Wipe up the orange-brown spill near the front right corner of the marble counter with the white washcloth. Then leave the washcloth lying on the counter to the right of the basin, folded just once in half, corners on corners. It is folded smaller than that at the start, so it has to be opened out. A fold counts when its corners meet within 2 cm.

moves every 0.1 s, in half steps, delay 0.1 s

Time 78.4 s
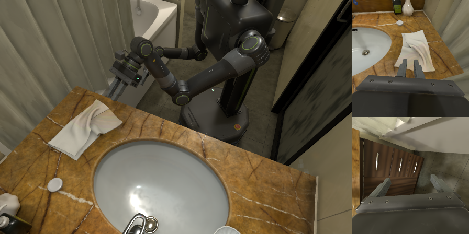C555 R454743479456557431493575566110e545728543 L445660381449560438423500564018e513687416

hold
L487518506500508500500
L469540510500514500500
L461552511500516502500
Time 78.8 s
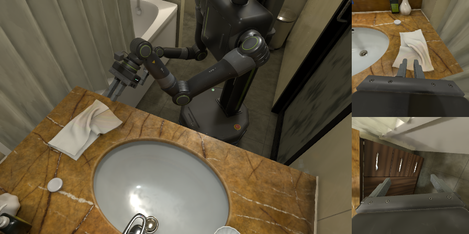C555 R454743479456557431493575566110e545728543 L441664382446560441426501568018e514689417

L461552511500516502500
L474544507500512500500
L487532504
L496528501500502502500
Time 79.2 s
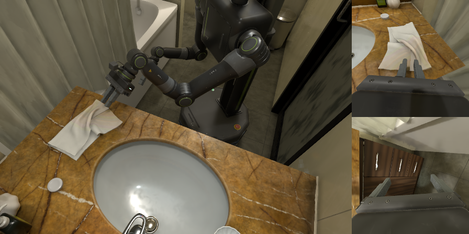C555 R454743479456557431494575566110e545728543 L435674383441560446432500574018e517694419

L498526500500502502500
L500526498
L500524498
L502514498
